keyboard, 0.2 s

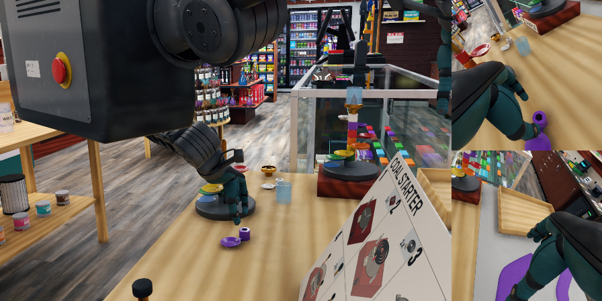R 371 97 658, 0 100 0, 70 0 71, 96, tips 15 -12 123, 21 106 124, 4 106 125, -13 107 122. L 27 375 869, 20 98 -6, -33 1 -94, 28, tips 15 -17 124, 15 -76 125, 6 -43 74, -10 -40 66. Base. Camera 437, -1 25 97, 100 2 0

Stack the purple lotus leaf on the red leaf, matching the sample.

L> d3 f13 s1
